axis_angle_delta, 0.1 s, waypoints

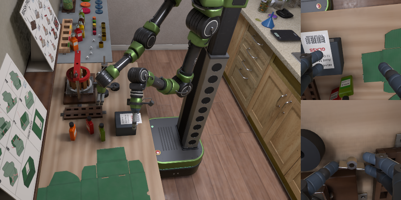R 579 129 24, 16 0 -99, 0 100 0, 40, tips 0 -29 145, 12 27 146, -12 29 146. L 406 435 177, 0 0 -100, 18 98 0, 90, tips 0 54 146, 12 -53 147, -12 -52 146. Base. Camera 555 1306 1170, -17 -70 -69, -98 16 9

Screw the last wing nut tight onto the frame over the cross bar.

right position: -0.5 0.1 0.0; rotation: -0.02 0.02 1.00 3.5; gripper: 2.1; thumb: 0.0 0.8 -0.2; index: 0.0 -0.5 -0.1; middle: 0.0 -0.7 -0.1
left position: 0.0 0.0 0.0; rotation: 0.87 -0.47 -0.10 0.3; gripper: 9.0; thumb: 0.0 0.0 0.0; index: 0.0 0.0 0.0; middle: 0.0 -0.1 0.0
base: 0.0 0.0 0.0
